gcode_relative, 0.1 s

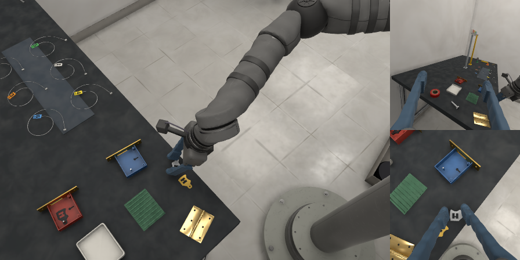R 677 10 26, 42 5 -90, 11 -99 0, 28. L 506 362 273, 97 -24 -7, -24 -97 -1, 124. Camera 582 325 799, 6 -48 -87, -99 -12 0

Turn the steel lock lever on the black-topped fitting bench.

T1 G91 G1 X0.0 Y-0.8 Z0.3 A0.1 B0.1 C-3.7 S28.0
